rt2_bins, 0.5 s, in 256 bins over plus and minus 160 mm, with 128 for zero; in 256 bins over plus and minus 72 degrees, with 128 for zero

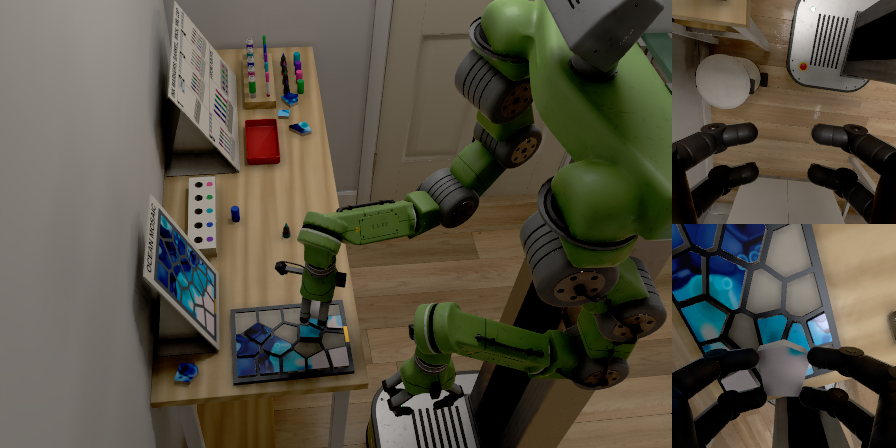R 403 -54 85, 1 -1 -100, -27 -96 0, 35, tips 19 -26 130, 18 26 130, -18 20 130, -18 -22 131. L 235 193 126, 0 0 -100, -99 -11 0, 40, tips 19 28 131, 18 -28 130, -18 -28 131, -18 28 130. Base. Camera 501 768 1302, -10 -65 -75, -99 10 4

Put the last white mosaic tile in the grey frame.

0 106 149 114 128 129 151 214 128 126 129 128 130 129 128 131 130 128 126 130 128 128 128 128 128 128 174 128 128 128 128 128 128 128 128 128 128 128 128 128 128 128
